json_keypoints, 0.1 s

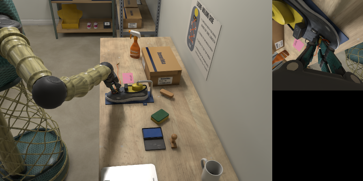R 515 -466 97, 42 23 -87, -89 26 -36, 15. Base. Camera -181 -1414 1032, 53 57 -63, 75 -66 4
{"arm": {"points": [464.6, -494.5, 202.0, 530.9, -471.0, 103.3, 500.0, -461.9, 90.8]}, "base": [0.0, 0.0, 0.000]}

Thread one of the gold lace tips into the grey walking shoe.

{"arm": {"points": [460.5, -497.3, 209.3, 526.5, -474.2, 110.3, 495.8, -465.2, 97.9]}}
